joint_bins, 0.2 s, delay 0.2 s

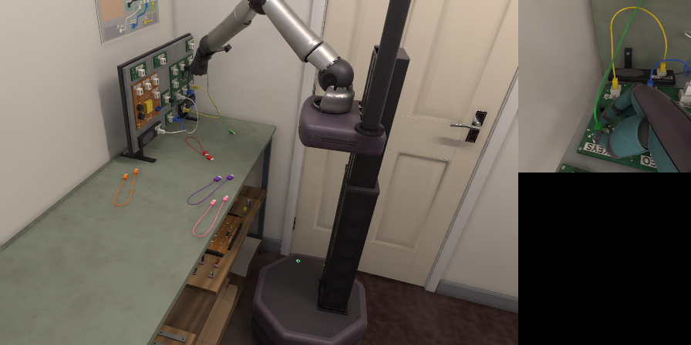R joints 21 56 -11 73 -56 15 -104, 675 -421 1137, 63 -77 -8, -8 4 -100, 0, tips 17 38 124, 17 59 126, 7 45 62, -10 43 55, -22 42 50. Torso joints 865. Base. Camera 121 1258 1667, 11 -84 -53, -98 -17 7

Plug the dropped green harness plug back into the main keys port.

129 128 130 127 128 130 126 7 128 119 130 127 138 129 128 128 128 128 128 128 128 128 128 128 128 128 128
